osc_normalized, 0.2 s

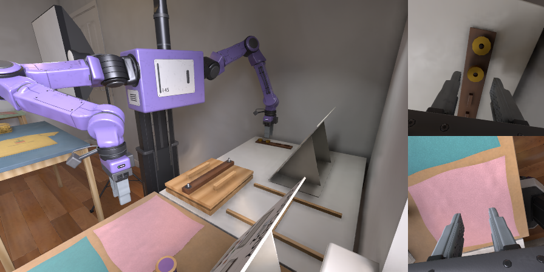R 358 -371 912, 0 0 -100, -100 0 0, 40. L 263 566 841, 0 0 -100, -18 98 0, 46. Base. Camera 873 -507 1239, -71 63 -32, 67 74 -3

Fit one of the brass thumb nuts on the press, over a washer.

[0.000, 0.000, 0.000, 0.000, 0.000, 0.000, 0.15, 0.000, 0.001, -0.075, 0.000, 0.000, 0.000, 0.01, 0.000, 0.000, 0.000]
